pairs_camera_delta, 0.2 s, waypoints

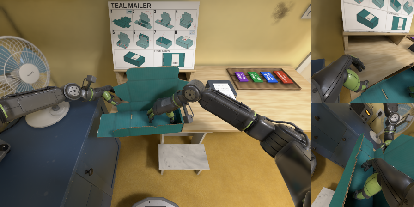R 27 76 642, 0 59 81, -100 -7 5, 78, tips 15 -1 125, 24 95 126, 6 88 125, -10 40 61, -21 39 56. L -174 -12 695, 69 55 46, -4 67 -74, 35, tips 15 -22 124, 23 -72 125, 6 -72 125, -10 -40 66, -22 -39 60. Base. Head 0 49. Camera 1409, 0 -66 -75

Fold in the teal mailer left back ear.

R: position x=+1 y=+8 z=+8 rotation rx=-0.2 ry=+0.1 rz=-0.2 grip=-15 thumb thumb_x=+0 thumb_y=+8 thumb_z=+0 index index_x=+0 index_y=-2 index_z=+0 middle middle_x=+0 middle_y=+3 middle_z=+0 ring ring_x=+0 ring_y=+0 ring_z=-2 little little_x=+0 little_y=+0 little_z=-1 | L: position x=+1 y=+15 z=-13 rotation rx=+0.5 ry=-0.3 rz=-1.2 grip=+1 thumb thumb_x=+0 thumb_y=+0 thumb_z=+0 index index_x=+0 index_y=+0 index_z=+0 middle middle_x=+0 middle_y=+0 middle_z=+0 ring ring_x=+0 ring_y=+0 ring_z=+0 little little_x=+0 little_y=+0 little_z=+0
